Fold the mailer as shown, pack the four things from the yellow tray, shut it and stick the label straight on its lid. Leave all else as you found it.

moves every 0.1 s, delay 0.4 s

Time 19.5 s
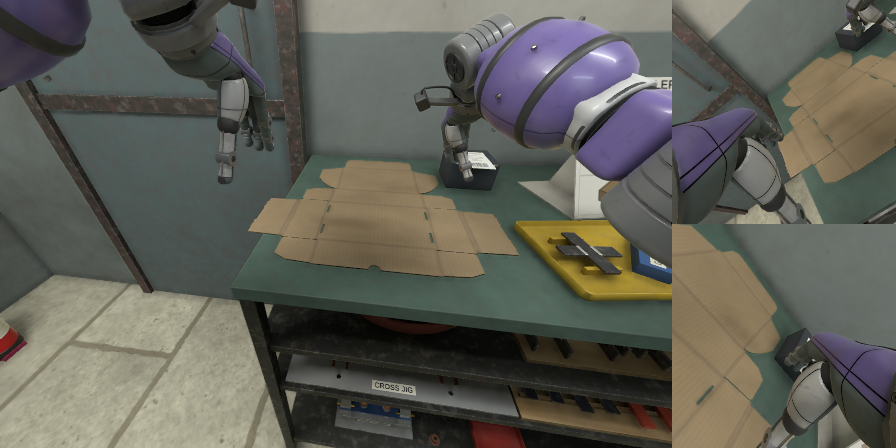C535 R562552378532594490511506599096t515488623i521606624m504606625r487607622e564520288 L470531335493600500483498401096t515512623i521394624m504394625r487393622e403510284 E508535

L511519549501503507500e534505517
L511518548501504507500
L511518548501504507500
L510519547502504507500
L510518546502504506500
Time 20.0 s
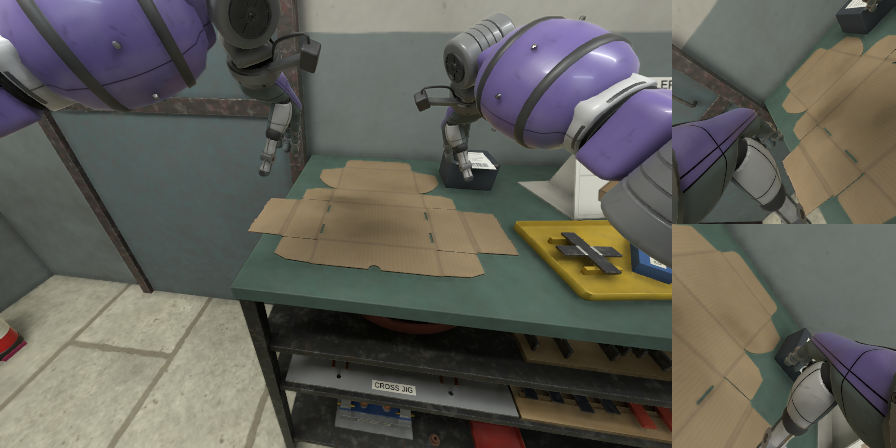C535 R562552378532594490511506599096t515488623i521606624m504606625r487607622e564520288 L475541360481598500478496403096t515512623i521394624m504394625r487393622e417512294 E508535

L510515543501503506500
L508511531501502504500
L504505514
hold
hold
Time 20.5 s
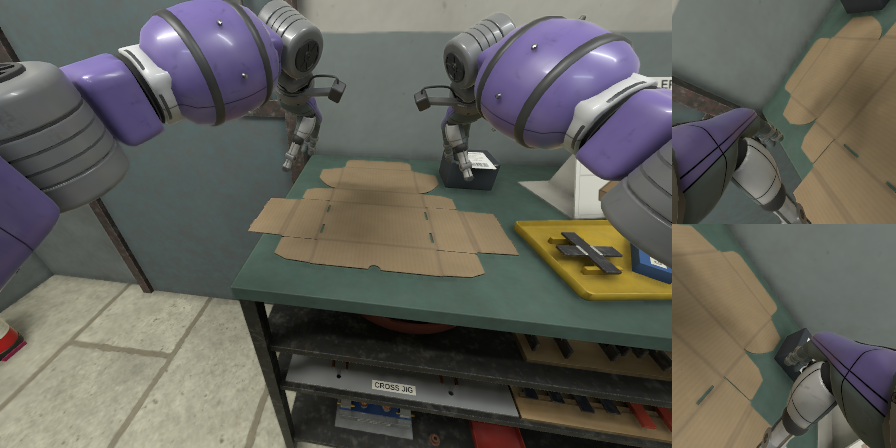C535 R562552378532594490511506599096t515488623i521606624m504606625r487607622e564520288 L480550384470595502472493404096t515512623i521394624m504394625r487393622e439516302 E508535

R502519511501499500500 L502518512502500500500
R505538522503499500500 L505537524503501500500
R505549525505498499500 L505549526505501499500
R504545521507498499500 L503546521507501499500
R502540512 L500541512505501499500
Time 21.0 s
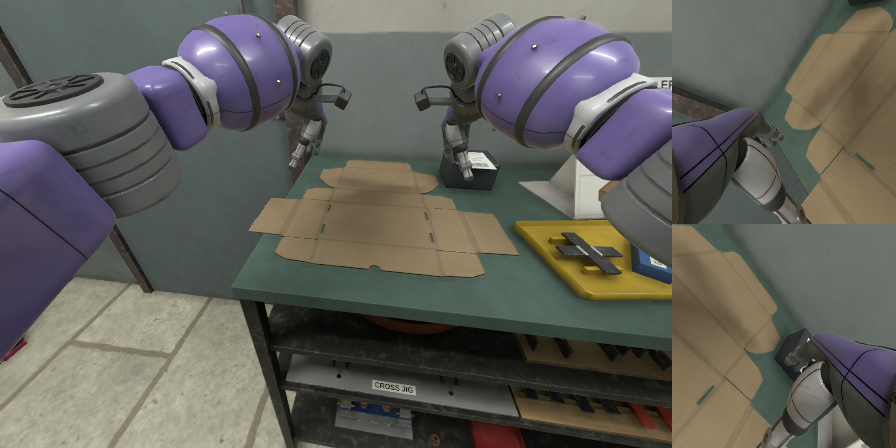C535 R562552378532594491511506599096t515488623i521606624m504606625r487607622e564520288 L481552390468595503471494404096t515512623i521394624m504394625r487393622e451518303 E508535

R500534505502499500500 L502534505
R493521500500500500500 L507521498499500500500
R486508497499500500500 L514508493
R481501496498500500500 L518501490498500500500
R481500495497500500500 L515500489497499500500
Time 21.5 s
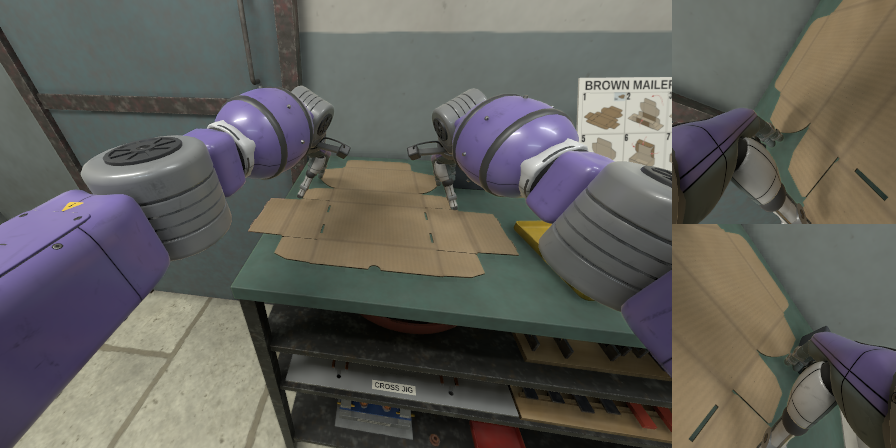C535 R564574388533595498509499600096t515488623i521606624m504606625r487607622e557531290 L483574400469594511470501405096t515512623i521394624m504394625r487393622e460529304 E508535

R481499492496497500500 L506499482496496501500e485492501
R484498487495493500500 L495498473496492501500
R483498484496490500500e526500495 L487499465496490501500
R481498481498487500500i502500500 L486499460498489500500
R479499477499485501500i503500500 L485500456499488500500i502500500
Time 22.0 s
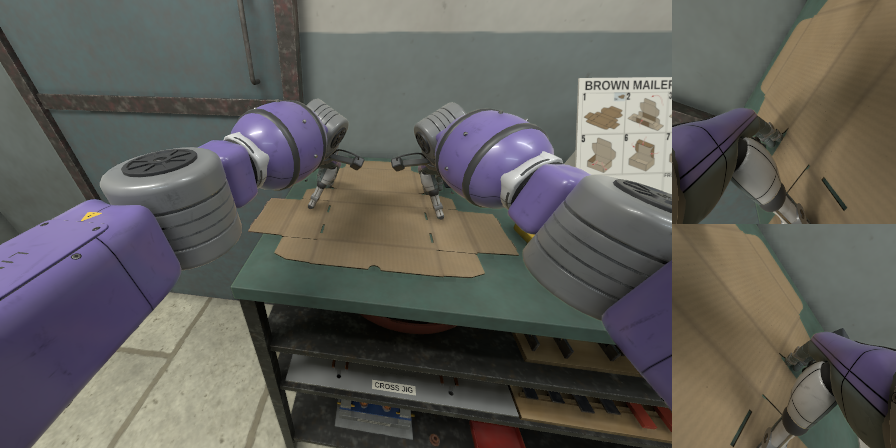C535 R557578386533594495508502600096t515488623i520606624m504606625r487607622e555534291 L489578396468595507471497404096t515512623i520394624m504394625r487393622e462532303 E508535

R479501475499484501500 L485500453499488500500i503501500
R478501475499484501500 L485500454499488500500e468494494
R476501474499484500500 L485500453498488500500e471494493
R479501477499487500500i502499501 L486500453498488500500e475496493
R488501487499492500500i503499501 L487501453498488500500i502496499e480498494
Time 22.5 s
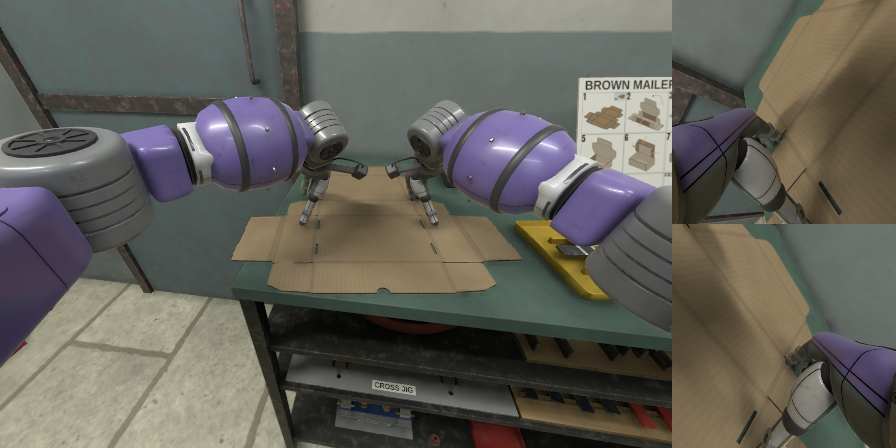C535 R547577377534594498488506599096t515488623i520606624m504606625r487607622e568535288 L483577376467594498490495401096t515512623i520394624m504394625r487393622e440528304 E508535

R497499497i503498501 L489501460499489500500i501496499e485498495
R503494503 L493501477i500496499
R507487506 L497497494
R511481509i499499500 L496492500i499500500
R511477505i498500500 L492486501i499500500
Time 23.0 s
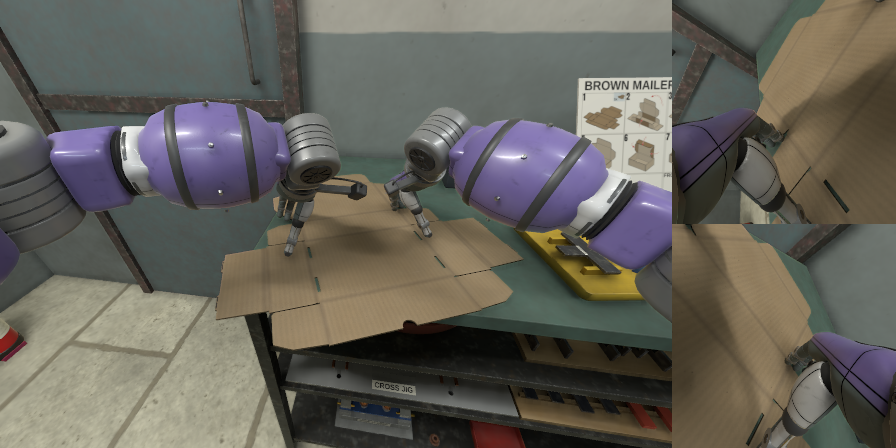C535 R538577367533594506468506594096t515488623i522607624m504606625r487607622e578537284 L476577352468594491511494401096t515512623i523394624m504394625r487393622e426525300 E508535

R508478493 L487480501i499500500
R504481486i499501500 L485478497i499501500
R502490489 L485478486
R500497496 L489482481
L494491487
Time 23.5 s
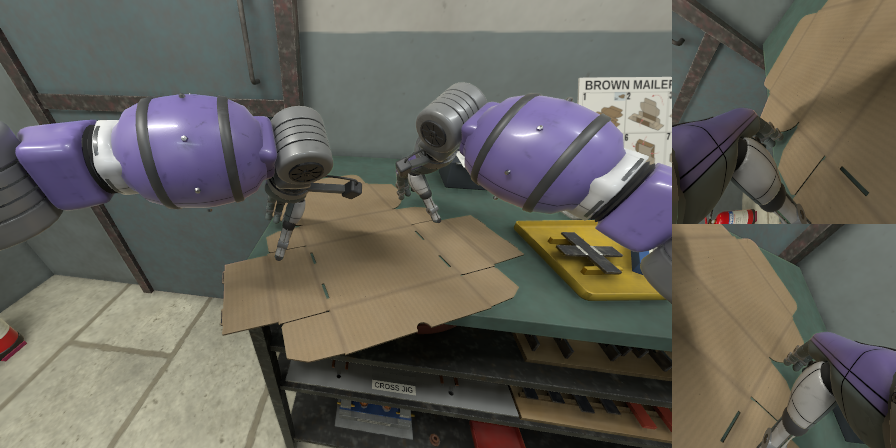C535 R542569369533594505468507594096t515488623i522605624m504606625r487607622e578534284 L472573348469594490514494401096t515512623i522393624m504394625r487393622e422524298 E508535

hold
L500500500
hold
R500498500 L500499500
R500494500e498499500 L500495500e501503501
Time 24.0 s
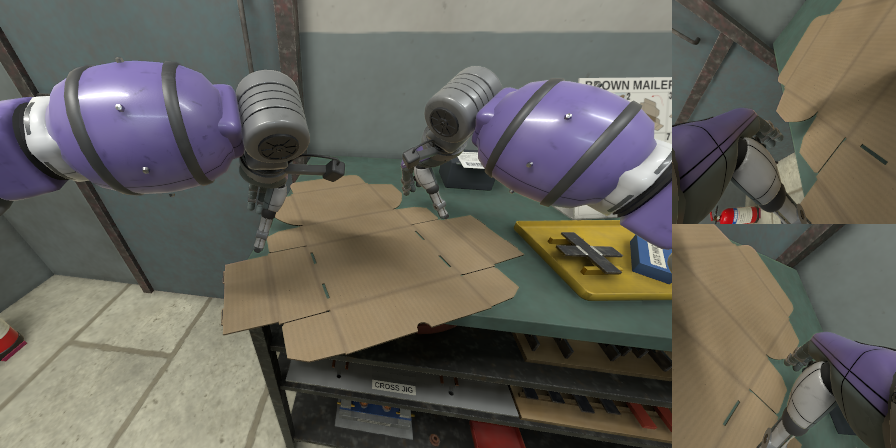C535 R543565365533594505468507594096t515488623i521604625m504606625r487607622e581532283 L467565343469594490514494401096t515512623i521394624m504394625r487393622e415520295 E508535

R500487500e495499500 L500488500e501505501
R500481500e493496499 L500481500e502502501
R500476500e492491499 L500476500e503498500
R500471500e492486500 L500472500e505495499
R500472500e493486500 L500473500e505493499
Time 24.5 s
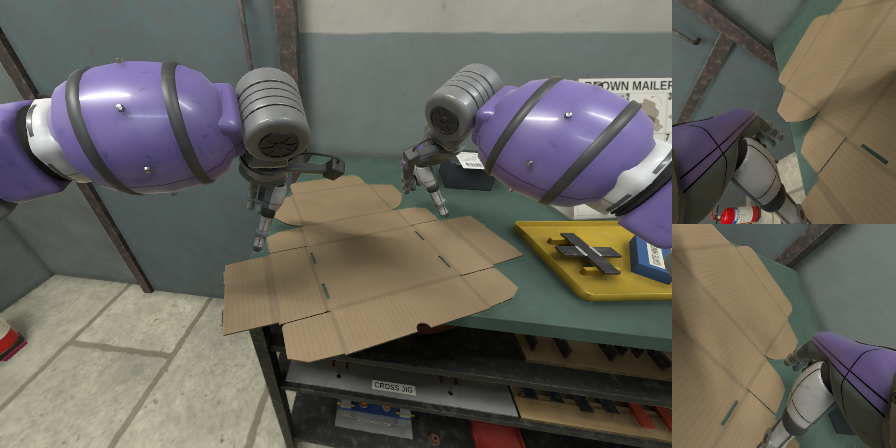C535 R543565366533594505468507594096t515488623i521604625m504606625r487607622e581533283 L467565343469594490514494401096t515512623i521394624m504394625r487393622e415522295 E508535

R499479500e494488499 L500479500e504492499
R500482500e495487498 L500481500501500500500e503490499
R500481500e495485498 L500480500e503489498
R500478500501500500500e495484498 L500479500e504488499
R500476500e494483498 L500477500e505487499
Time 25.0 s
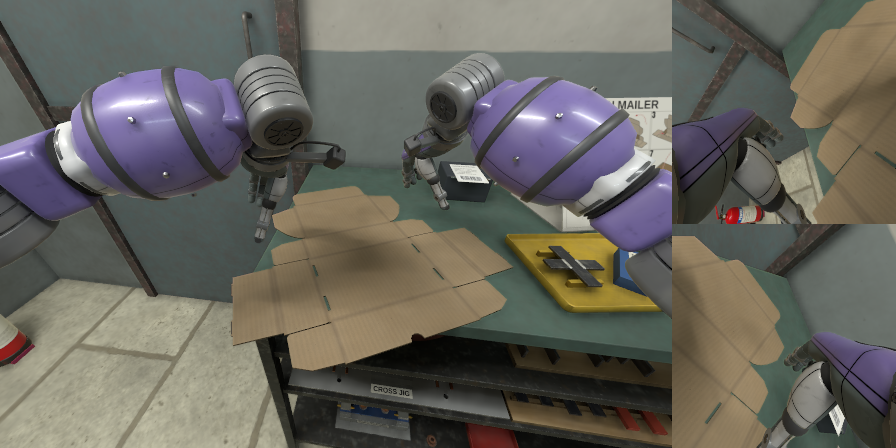C535 R543562368533594505468507594096t515488623i521604625m504606625r487607622e577538285 L467562345469594489514494401096t515512623i521394624m504394625r487393622e417531298 E508535

R500476500e494481498 L500476500e505486499
R500477500e493481499 L501476500e505486498
R500477500e493481498 L500477500e505486498
R500479500e492482498 L500479500e505488497
R500479500e491481498 L500479501e505486497
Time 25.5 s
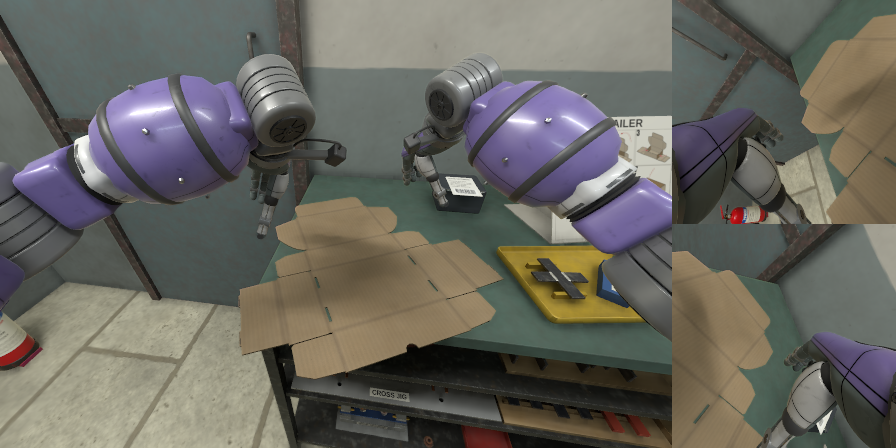C535 R544561370533594506468506594096t515488623i521604625m504606625r487607622e575541287 L467562348469594490514495401096t515512623i521394624m504394625r487393622e419536299 E508535

R500485500499500500500e491484497 L500484500499500500500e504485496
R500491500e492490497 L500491500e502489496
R500499500e494499499 L500498500
Re497503500 L500502500
hold
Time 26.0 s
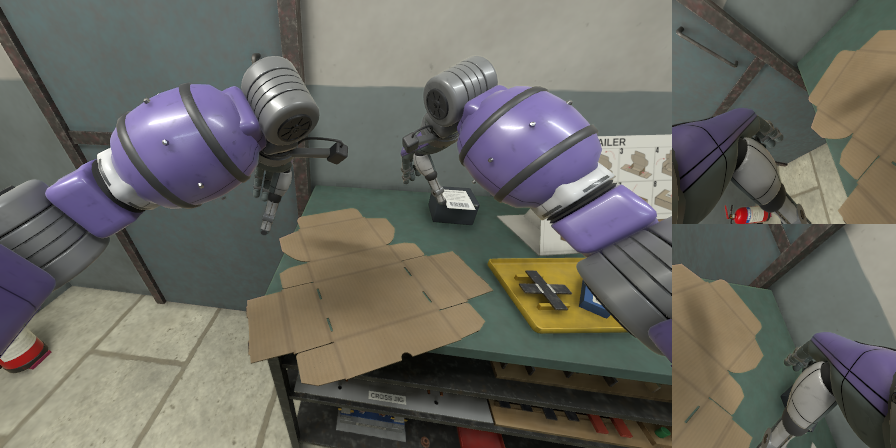C535 R544563374533594505468506594096t515488623i521604625m504606625r487607622e571544289 L468563351469594490514494401096t515512623i521394624m504394625r487393622e422542301 E508535

R500498500 L500498500500500500500
hold
E498502
E486518
E468542
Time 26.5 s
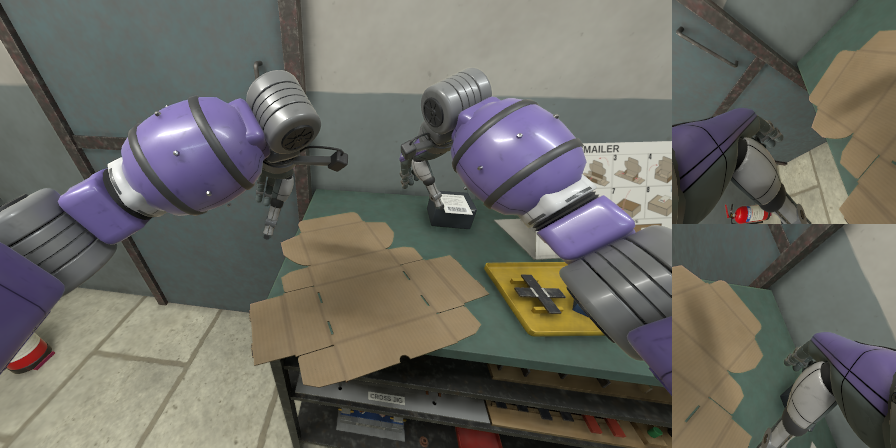C535 R544566375533594505468507594096t515488623i521604625m504606625r487607622e569546290 L468566352469594489514493401096t515512623i521394624m504394625r487393622e423543301 E508535

E452562
E450564
E464546
hold
R500499500
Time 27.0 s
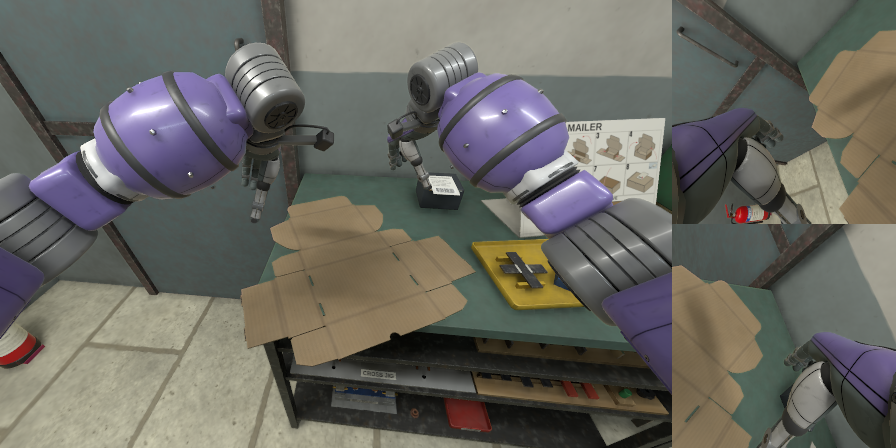C540 R534564378533594507461507592096t515488623i521604625m504606625r487607622e565544295 L460564351470594487521493402096t515512623i521394624m504394625r487393622e418541297 E504540

hold
hold
hold
hold
R493510483503499503500 L494504505505498495500t500497501i500508502m500503500r500503500e490501493
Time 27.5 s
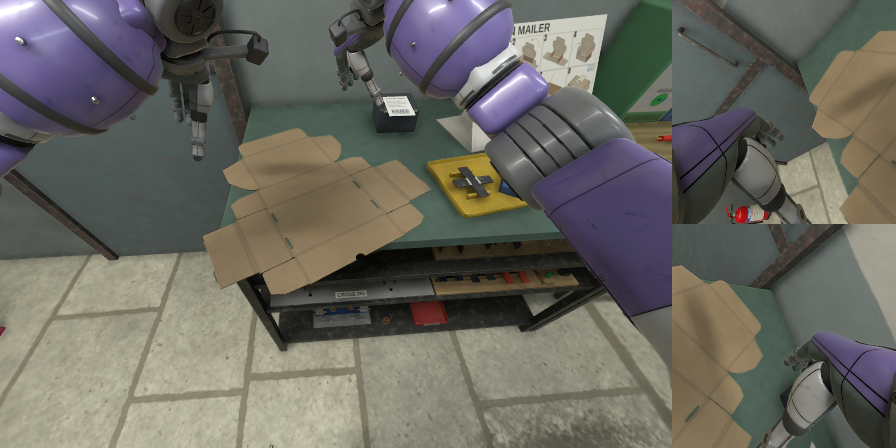C551 R511560384531594512448507585096t515488623i521604625m504606625r487607622e554540307 L442560346472594483535493407096t515512623i521394624m504394625r487393622e409537286 E495551

R486521465506498506500 L488508510510496489500t500492501i500514501m500509500r500509500e481502486
R483528454508497508500 L484511512512494486500t500489501i500515501m500512500r500512500e476507481
R482526454508497509500 L485510511513494486500t500488500i500511500m500512500r500512500
R482528455508497509500 L485512511513495486500t500488500m500512500r500512500
R482528455508497509500 L485512512513495486500t500488500i500505500m500512500r500511500
R483528454507497508500 L485512512512495486500t500494500i500505500m500505500r500505500
R484526455507497508500 L486512511512495486500t500499500i501500500m500501500r500504500e487519480
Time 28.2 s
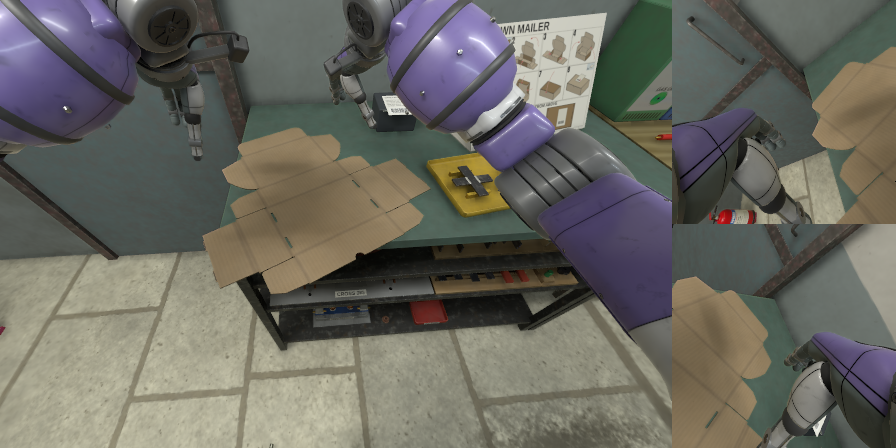C551 R506566374525595520445497584096t515488623i521604625m504606625r487607622e561552303 L438562349484598492539499408084t515504624i521408625m504402625r488402622e403538282 E495551

R484527455507497508500 L485512511513494486500t500492500i500504500m500502500
R483528454508496508500 L485514511513494486500t500498500i500502500
R484527455508497508500 L485513510513495487500t500493500i500505500
R485528456507497508500 L486514510512495487500t500502500i500499500
R486530460506497507500 L486514511513495486500i500499500
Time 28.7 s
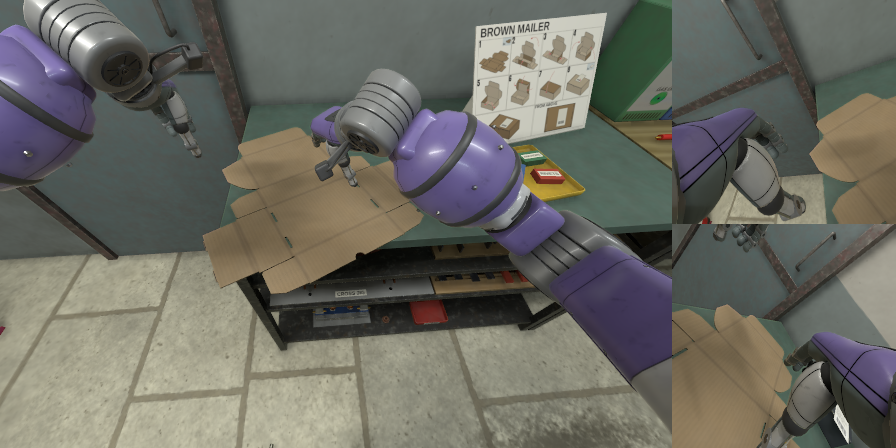C551 R497580351509594534443477579096t515488623i521604625m504606625r487607622e571571291 L432568356508599513548508413060t515491624i521416625m504415625r488415622e394546272 E495551

R489530468505498506500e507520468 L486514511513494486500
R493531480503499504500 L486515511512494486500
R497529493502499501500 L486515511512495487500
R500526502 L486516511513495487500
R500521504 L486516511513495486500
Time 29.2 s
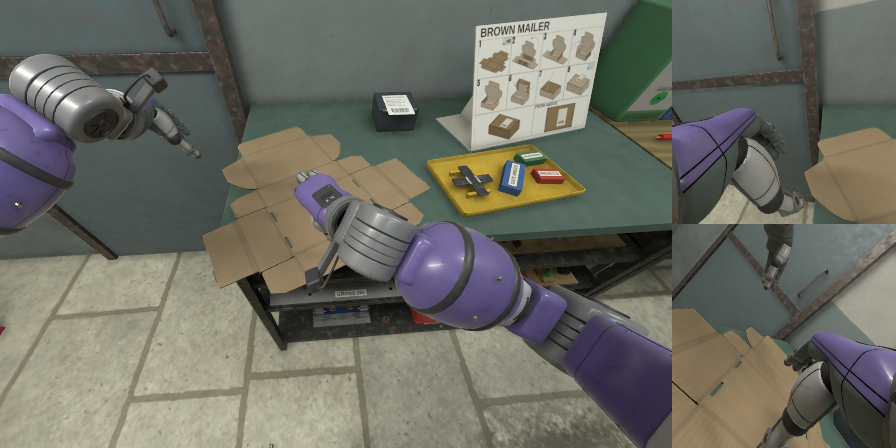C551 R488594329493588546444458571096t515488623i521604625m504606625r487607622e575587273 L425575362529589536559513420054t515487624i521418625m504418625r488417622e389554261 E495551

R500520504 L487516511512494486500
R500518504 L487516511512494486500
R500512503 L488518512513494486500
L489522512512495487500
L493532515510496490500
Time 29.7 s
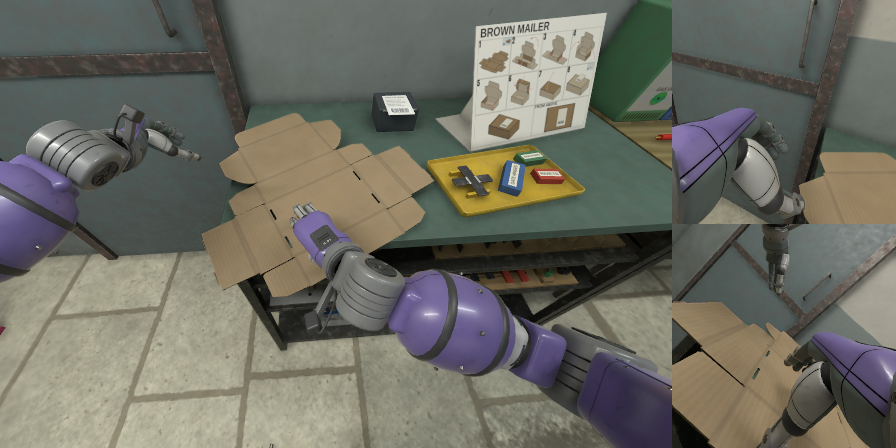C551 R486607325490586549444454569096t516487623i521604625m504606625r487607622e577592265 L418582369544569557570514429056t515488624i521418625m504418625r488417622e388562253 E495551

L499539518507497493500
L512530519504498496500e530521515
L523512518502499498500
Rt501500500 L527500517503500498500
R501503502498500500500t502500500 L527499516504500497500
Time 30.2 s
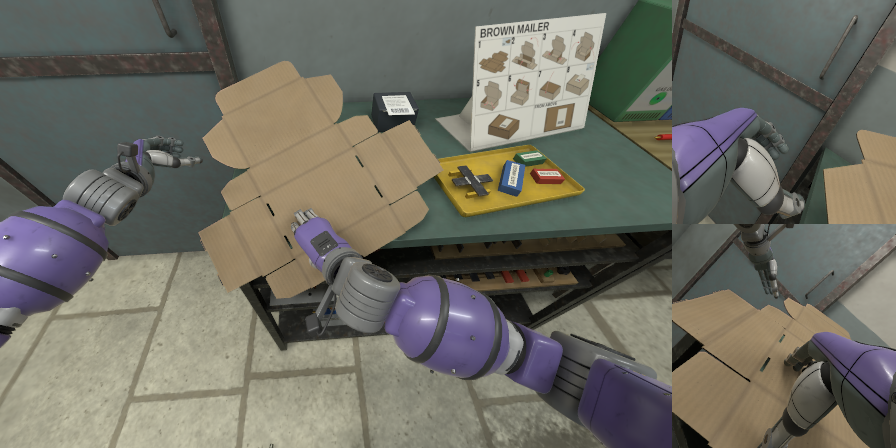C551 R486612326490586550444454569096t514488623i521604625m503607625r487607622e577593263 L413592376552544573578510438056t515488624i521418625m504418625r488417622e396575252 E495551

R500504503492500500500 L519493512508500494500
R500504505485500499500m501499500e497491519 L512489507511502491500
R500504505481500498500m501499501e495488523 L507493501510505488500
R500505506480501497500e493488523 L508494499508509487500
R500506505480501496500t502501500 L509490497505512489500
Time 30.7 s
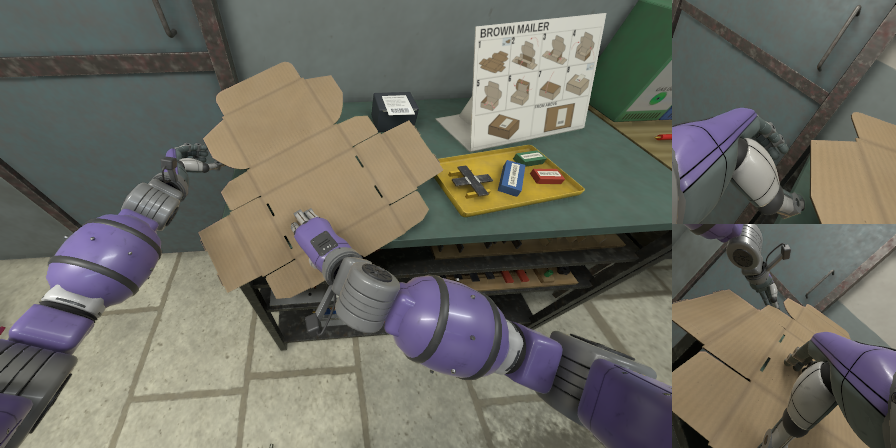C551 R486612325490587549444455569096t514488623i521604625m503607625r487607622e577592263 L423599385554536576579510440056t515488624i521418625m504418625r488417622e410583259 E495551

R500507505480500495500m502499501 L510483495503514491500
R500508504480500494500 L512476491500516494500t501501500
R499508503481500493500t502502501m501499502 L514473486496516498500
R499508501486500495500 L516474479493516504500
Rt501503501 L519478473492515510500t503502500
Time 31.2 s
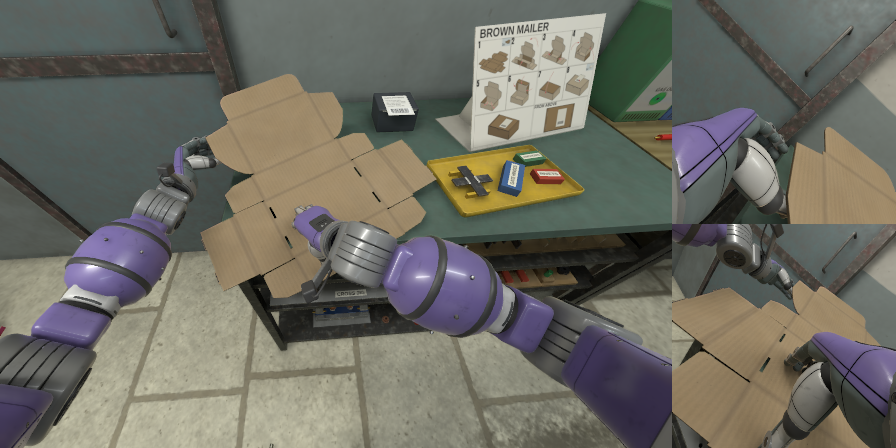C551 R486611327493597523444477580096t515487622i521604625m504607625r487607622e573587274 L429594385567513573573505432055t514488624i521418625m504418625r488417622e412583260 E495551

L522484467492512513500t504502500
Rt501503500 L524490465491508515500
L525498465491505516500
L526503468491503517500t501503500e487468496
Rt501503501 L525511473490502517500e494477502
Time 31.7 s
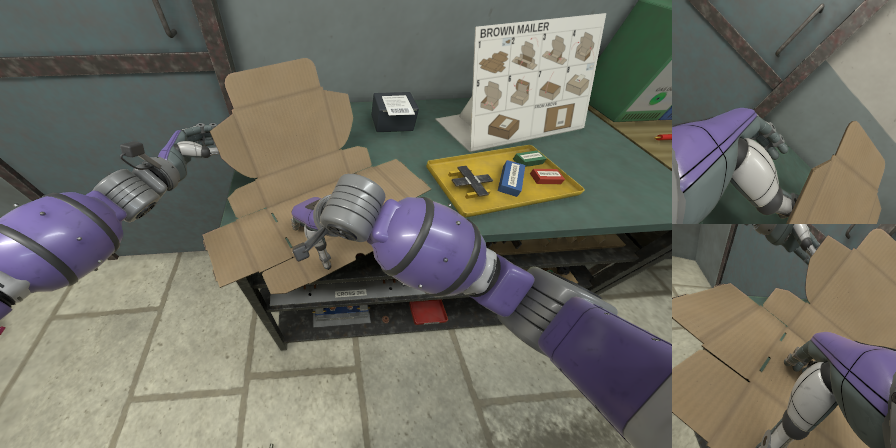C551 R486611327499600502443498582096t516488623i521604625m504606625r487607622e568584281 L437581376584518552553500415055t513488624i521418625m504418625r488417622e392562260 E495551

Rt500503501 L523515479491500518500t500503500e500485508
L524522487490498518500t499503500
L523524496491496517500
Rm502498502 L521525502491496516500t498503500
Rt500502500 L518525505490497517500t498504500
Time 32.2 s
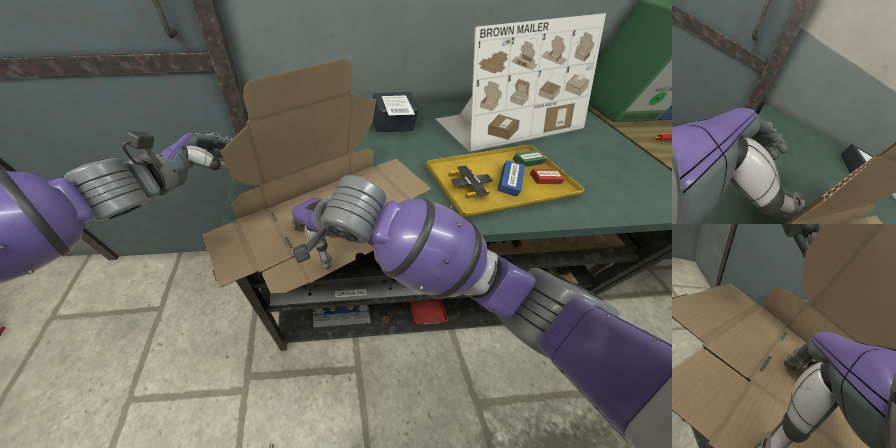C551 R486611327499600502443497582096t516489623i521604625m504607625r487607622e568584281 L449581359578547541546500411055t517488624i521418625m504418625r488417622e383546256 E495551

L515522507490498517500t498504500
L511520507490499516500t498503500
L508515504490501513500t497503500
Rm501497501 L506511500491502509500e513492516
L505509497491502507500
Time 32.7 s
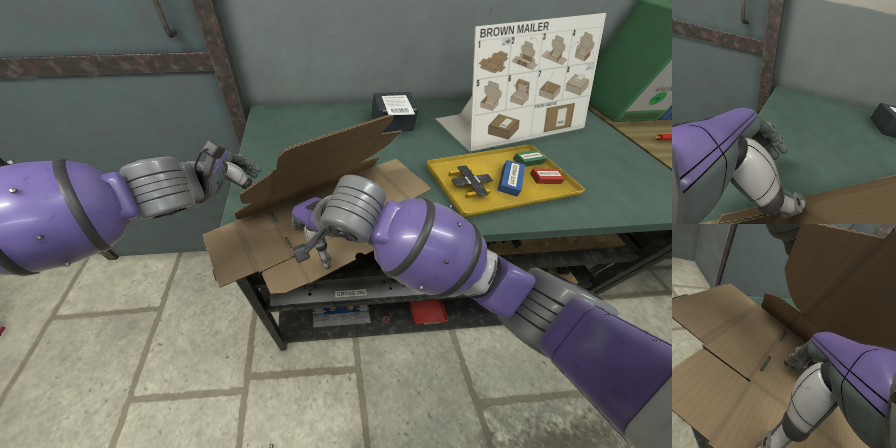C551 R486611327499600502443497582096t516490623i521604625m504607625r487607622e568584281 L459593355558574534551500414056t516488624i521418625m504418625r488417622e390545267 E495551

L505510497492502506500
Rt499502501 L504512497494502504500
L503514497t496506500
L503516497t495508500
Rt499502500 L503517496t494511500
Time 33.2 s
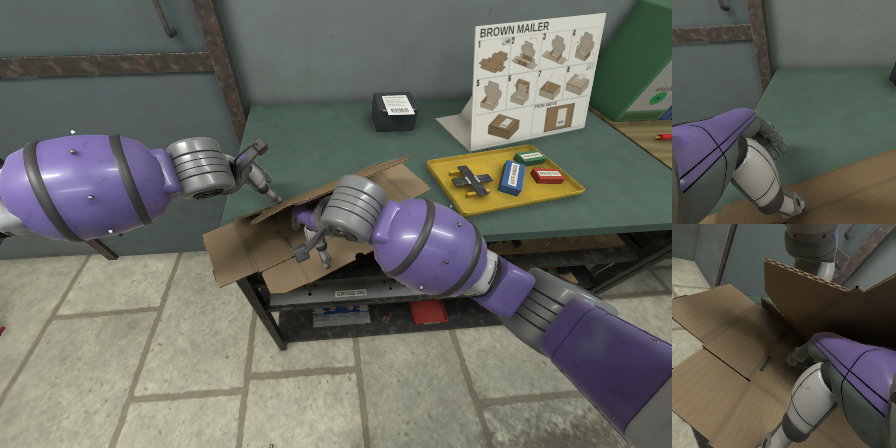C551 R486610327499600502443498582096t516490623i521604625m504607625r487607622e568584281 L462600355541589520550496413055t516488624i521418625m504418625r488417622e398542277 E495551

Rm502497502 L503515497t493514501
Lt492517501
Lt491521501
Lt491524500
Lt490527500
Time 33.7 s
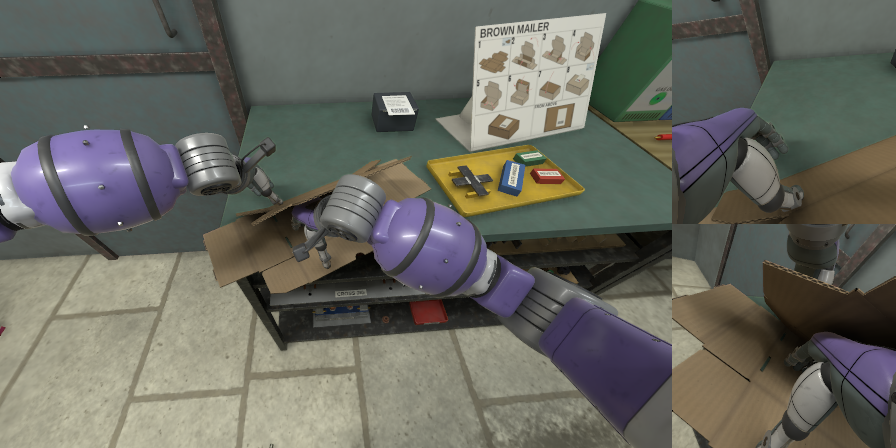C551 R486611327499600502444498582096t515490623i521604625m504607625r487607622e568584281 L463603354539591514549493413046t518479623i521418625m504418625r488417622e399542279 E495551

Lt490528500
Rm502496502 Lt489530499
Lt489532498
Lt489533497
R501509499 Lt489533497
Lt488533496
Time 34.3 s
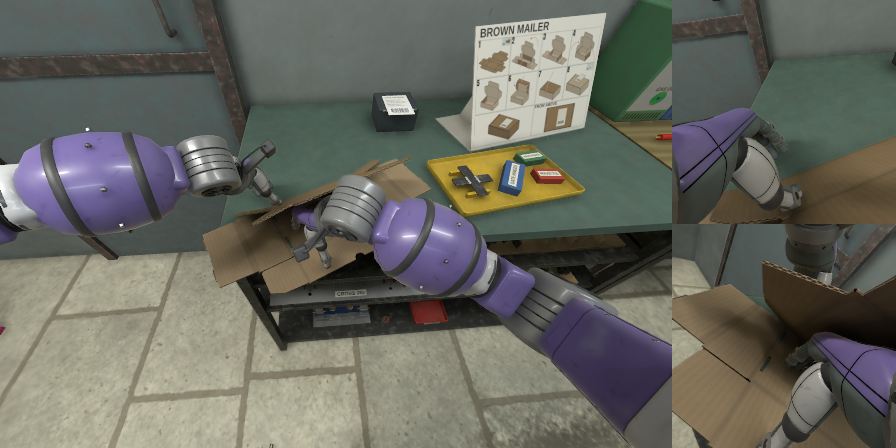C551 R486610327499600502444498583096t515490623i521604625m504607625r487607622e568584281 L463603355539591515549493413046t517479623i521418625m504418625r488417622e399542279 E495551

Rm501497503 Lt488533495
hold
Lt489530496
Lt489527497
Rt500502500m501498501 Lt490524497
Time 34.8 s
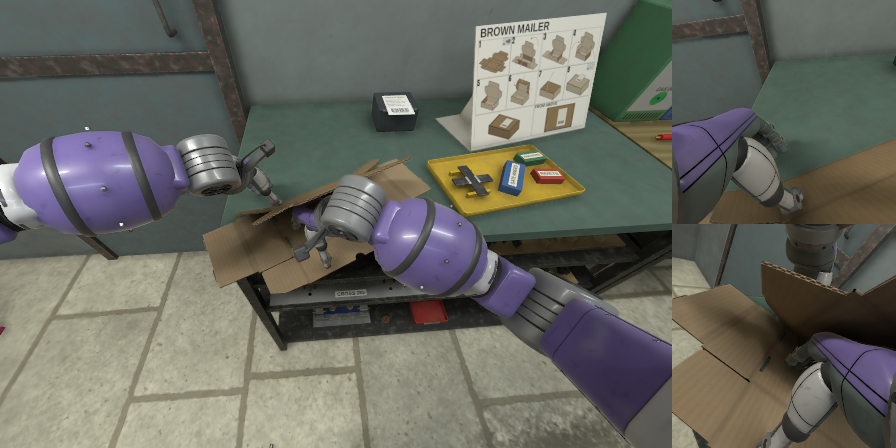C551 R486610327499600502444497582096t515490623i521604625m504606625r487607622e568584281 L463603355538591515549494413049t517481624i521418625m504418625r488417622e400542278 E495551

Lt490522498
Lt490520498
Lt490518499
Lt490519499
hold
hold
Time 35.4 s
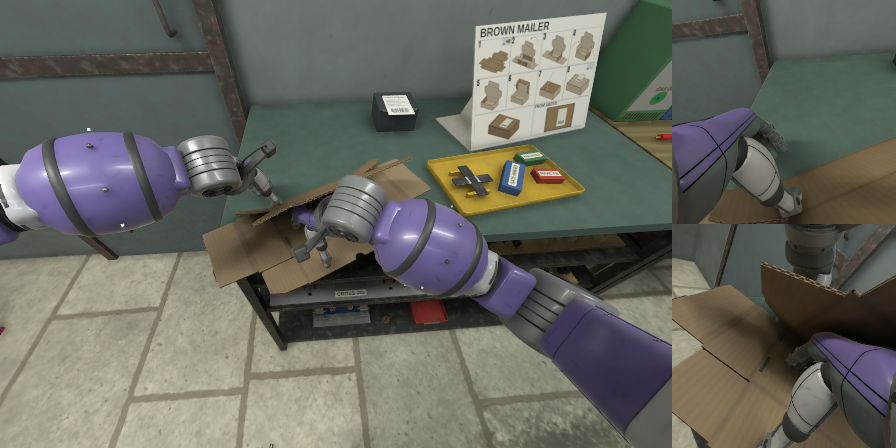C551 R486610327499600503443497582096t515491623i521604625m504606626r487607622e569584281 L463603355538591515549494413048t517481622i521418625m504418625r488417622e400542279 E495551

Rt501501501
Rm501498501
hold
Rm500498501
hold
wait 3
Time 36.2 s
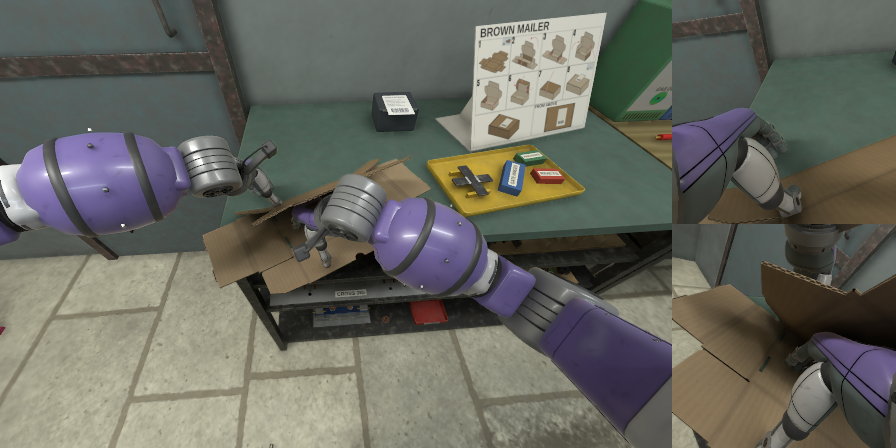C551 R486610327499600502443498582096t515491623i521604625m504606625r487607622e568584281 L463603354539591514549493413047t517480621i521418625m504418625r488417622e400542279 E495551

hold
Rt501501500
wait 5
L499503498503500497500
L495497499507499493500
L492493501509499490500
L492492502510499488500
L491493503511499486500t495511499
L491496503512499484500t498508499e485511478
L490498504512498483500t500505500
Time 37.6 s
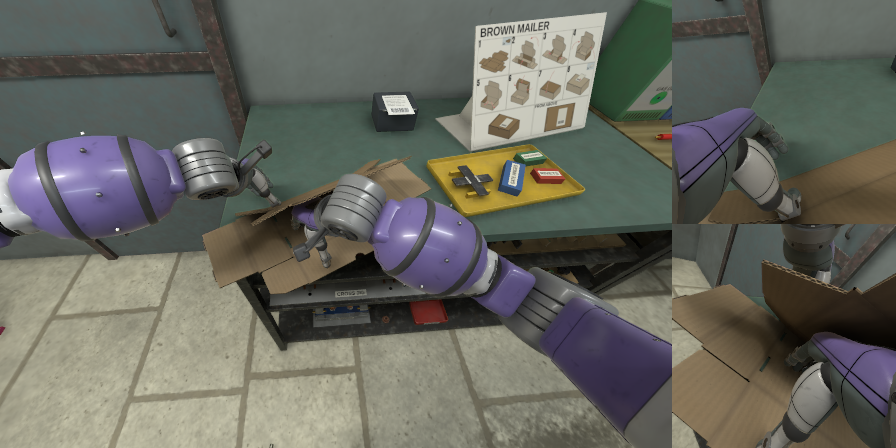C551 R486610327499600502443498582096t515491623i521604625m504606625r487607622e568584281 L462602355542589519549495413052t514484622i521418625m504418625r488417622e397543276 E495551

L490499505512498483500t502503500
L490500506511499483500t503501500
L491501507511500483500t503499500
L490501510510500485500t502498501
Rm500499501 L490501512508499488500t502498501
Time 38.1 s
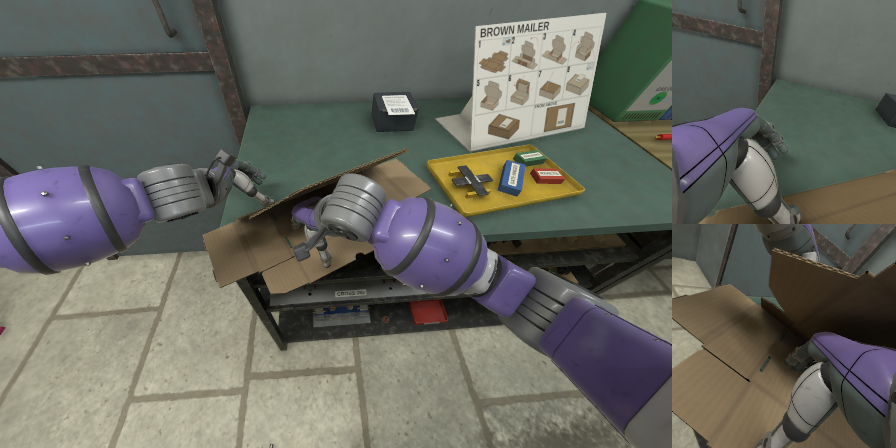C551 R486610327499600502443498582096t515491623i521604625m504606625r487607622e568584281 L459598357561571535551499414065t509497621i521418625m504418625r488417622e390548267 E495551

Rm500499501 L490502514505499491500t502498501
Rm500499502 L490503515503500495500t502498500
L491504515t501497501
R500508500496499498500t502500500m500498502 L488504513500499500500t499495501
R501498506497495498500 L474503501500495505500t498495500
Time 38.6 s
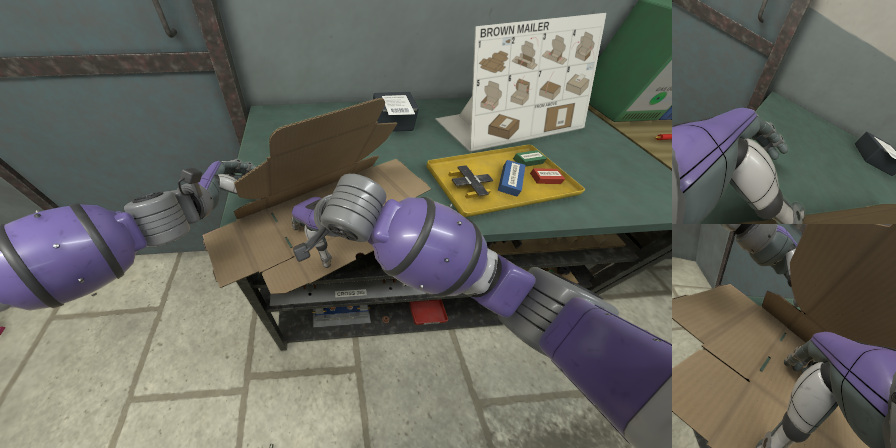C551 R486610327499600502443498582096t515491623i521604625m504606625r487607622e568584281 L455597361576546546551500414063t513496622i521418625m504418625r488417622e390559258 E495551

R501489512497491497500t501500500 L458500487500491509500t500496501e482488479
R503488516499486498500t499497500 L450498478500489512500t500498501e477483471
R504491516501482499500m500501499 L450496475500489513500t500502501i500497500m500497500r500497500e479483470
R508498516501481500500 L460496474501489514500t500508501i500492500m500492500r500492500e483486472
R508500517501481500500t499499500 L471496474502489514500t500513500i500487500m500487500r500487500
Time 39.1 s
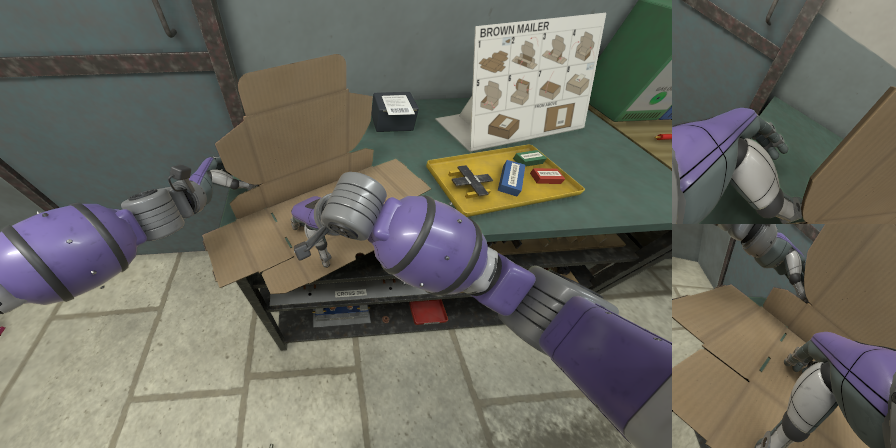C551 R486610328500600501441499581096t517492623i521604625m504605626r487607622e568583281 L447598366576543548553501415058t515491623i521418625m504418625r488417622e390561258 E495551

R507500516502482500500m500501499 L490496473502490515500t500516500i500484500m500484500r500487500
R507500516502482500500 L505495472503491516500t500516499i500485499m500484500r500484500
R507500516502481500500 L515494472504491516500
R507500516502481500500 L518494472504491516500
R507500517503481500500 L520495471504491517500
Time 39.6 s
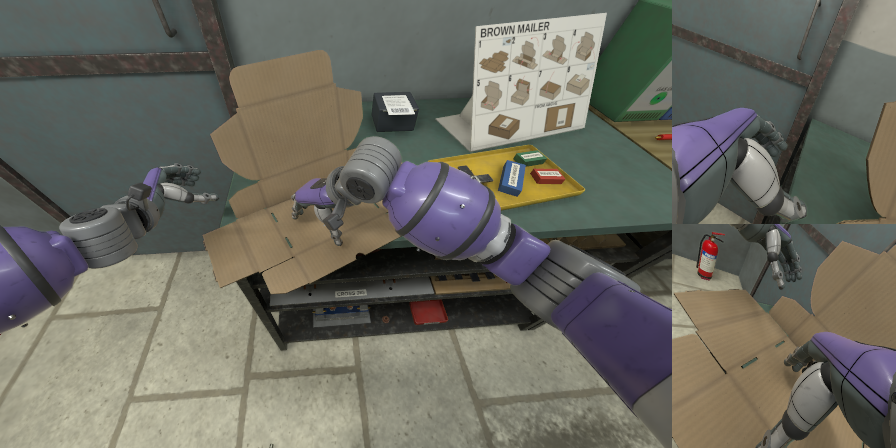C551 R489607336501600502420500560096t516488623i521604625m504606626r487607622e572576287 L425597354553557562567516428072t515496625i521410626m504410625r488409622e381553244 E495551

R507500516503481500500 L521495472504491517500t500501500i500498499e509516508
R507501516502481500500 L521496472504491516500e512519511
R507501516502481500500 L523495472504491516500
R507501516502482500500 L525497473504492517500
R507500517503482500500 L528498474504492517500
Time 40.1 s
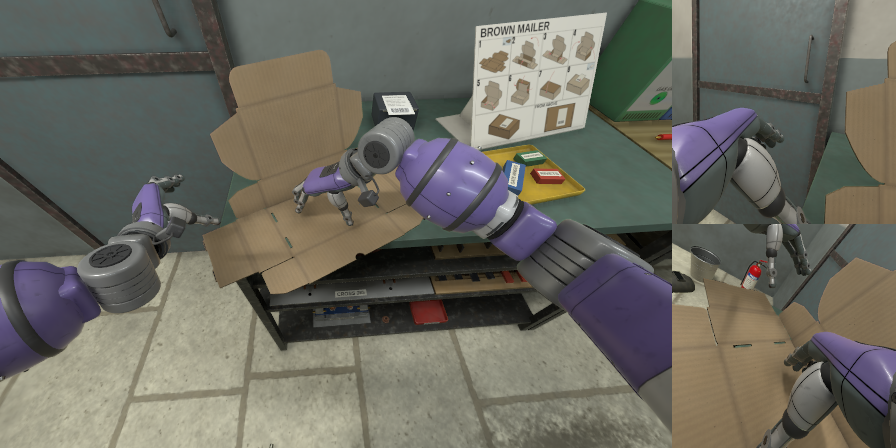C551 R492607344500600507405498530096t515488623i521604625m504606625r487607622e572570291 L429594340524564573570541441096t515512623i521396625m504394626r487393622e381556241 E495551

R507500517503481499500 L532499474505492517500
R507500516502481499500 L535499476505493517500e538541510
R507501516502481500500 L540500477506494517500e545547501
R507503516502482500500 L545503478506494518500e552549493
R505510511502487500500 L550504481507495518500e557546487
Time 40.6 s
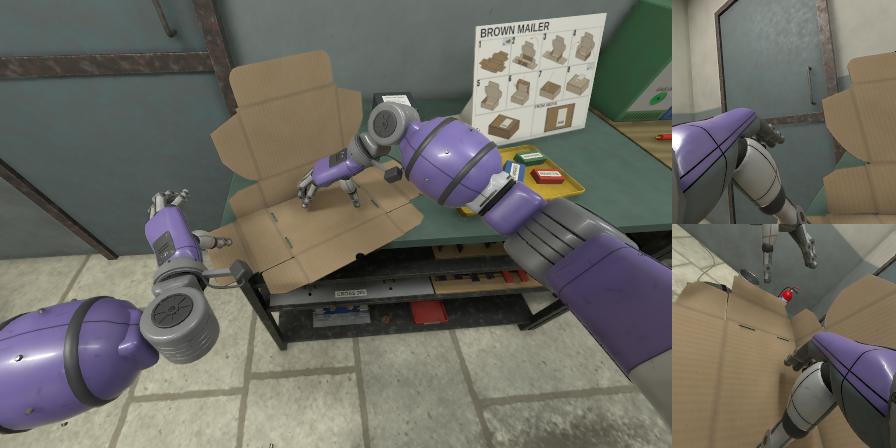C551 R496607353497599510400497497096t515488623i521604625m504606625r487607622e567566295 L439591326493561579562564455096t515512623i521398625m504394626r487393622e390569247 E495551

R503517506501492500500 L554505483507497518500e559541482
R502518502 L556506484507498517500e559534477
R500510501501499499500 L556506484507498517500e558527474
R501512501 L557508484507498518500e558521474
R502514501i500502499 L556510487506498517500e554513485
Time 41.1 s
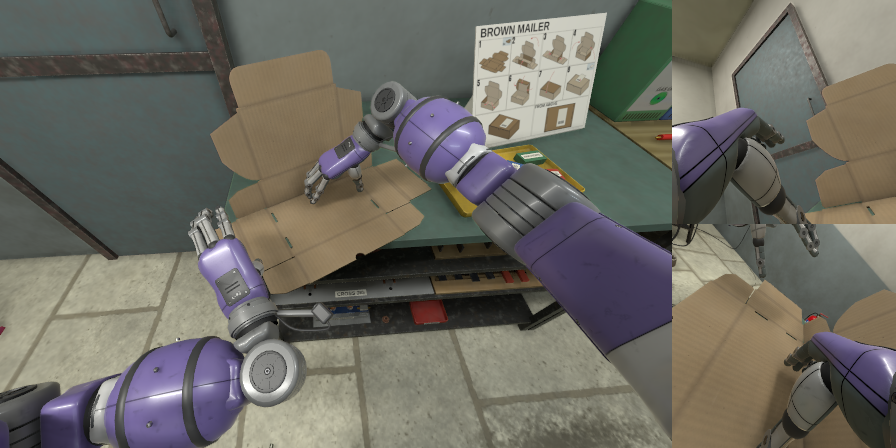C551 R499608361493599512406497467096t515488623i521604625m504606625r487607622e555558301 L459591314467546582543585470096t515512623i521398626m504394626r488393622e413592247 E495551

R502515501t498502501m500500501 L553513499505498513500e551506499
Ri500503499 L547516511503499508500e550501502
Rt497503501 L529512513501500504500e533500499
L510505507
Ri499503499 L500502503
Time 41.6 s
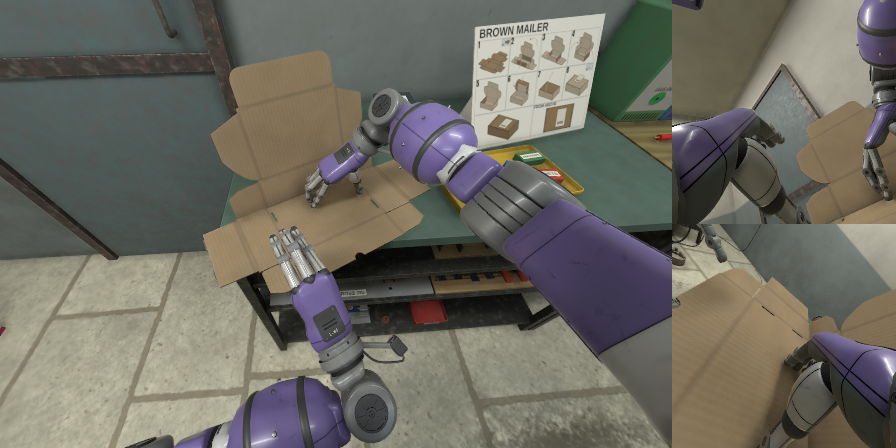C551 R498611362493599513407498464096t516486622i521604625m504606624r487607622e552558302 L487593306452524584516597482096t515512623i521398626m504394626r488393622e443605236 E495551

Rt497503501m499499502 L499501502
Rt496503501
hold
Rt496504501i500499501
hold
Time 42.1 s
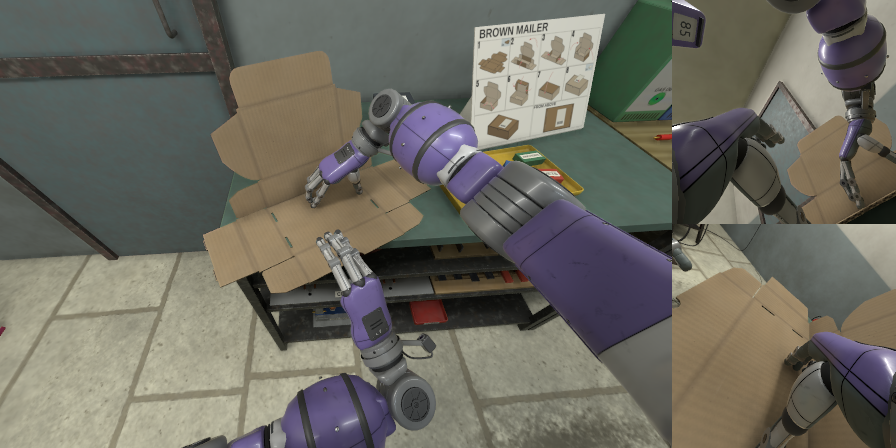C551 R499611362493599513407498464096t516487623i521606624m504607624r487607622e552558302 L500597309449517584509599485096t515512623i521398626m504394626r488393622e457605237 E495551

hold
Rt496505501
Rt495505501
hold
hold
Rt495506501
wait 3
Rt495507502m499499502
hold
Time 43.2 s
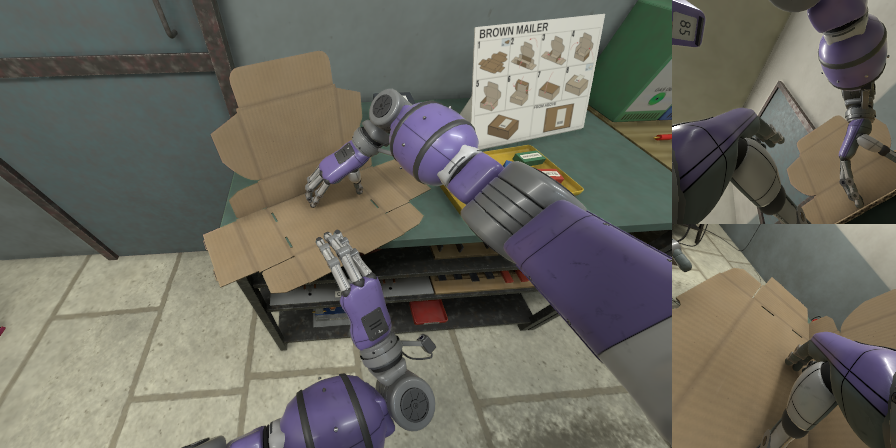C551 R499611362492599513407498464096t516486622i520606624m504607625r487607622e552558302 L500597309449518584509598485096t515512623i521398626m504394626r488393622e457605237 E495551

Rt495508502
hold
Rt495507501
hold
Rt495508501m499498501
hold
Rt495509502
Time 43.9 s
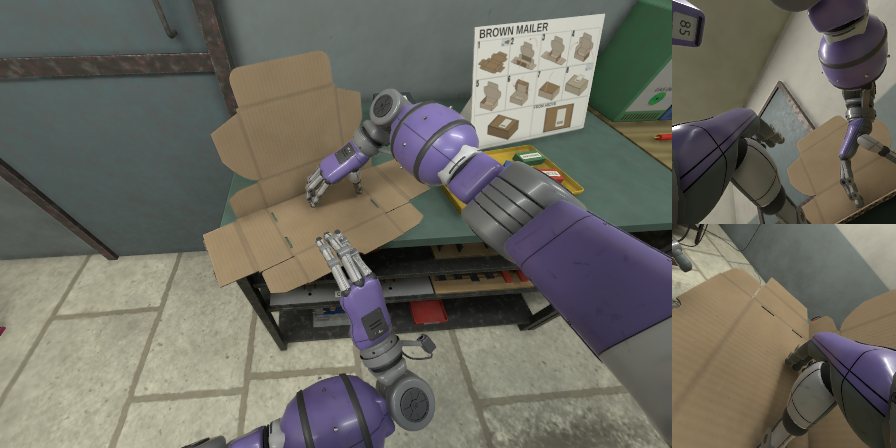C551 R499611362492599513407497464096t515487623i520606624m504607626r487607622e553558302 L500597309449518584509598485096t515512623i521398626m504394626r488393622e457605237 E495551

Rt495510502
Rt495509501
Rt495508501m498497501
Rt495507501
Rt495505500
hold
Rm499495502
Rt493506501
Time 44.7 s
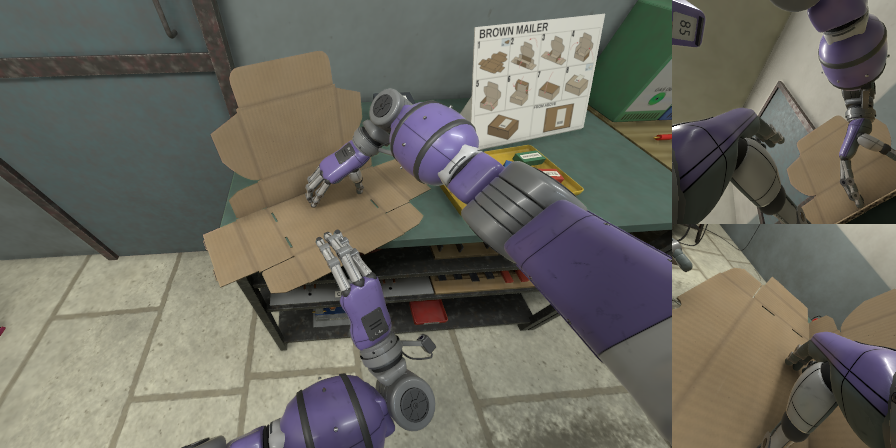C551 R499611362493599513407498464096t515488622i520606624m504608625r487607622e553558302 L500597309449517584509598485096t515512623i521398626m504394626r488393622e457605237 E495551

Rt494506501
Rm499495502 L498504504
Rm499495502 L495515510
Rt495507501 L491522516500501500500
L488515521
L488502521499500499500
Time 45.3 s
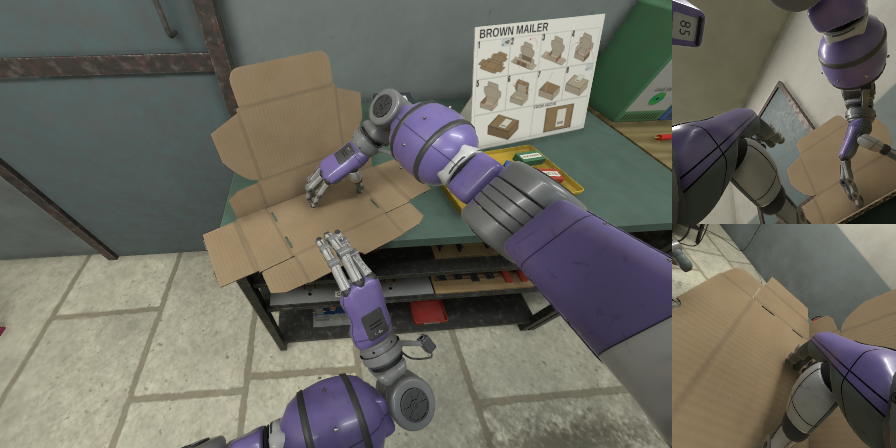C551 R499611362493599513407498464096t515486622i520606624m504607625r487607622e553558302 L500597309449518584509598485096t515512623i521398626m504394626r488393622e457605237 E495551

Rt495506501m499494502 L492487515496500498500
L495476510494500497500
L494471511492500496500
Rm499494502 L492471515491500495500t500496502
Rt496506501 L489474520490500494500t500493503
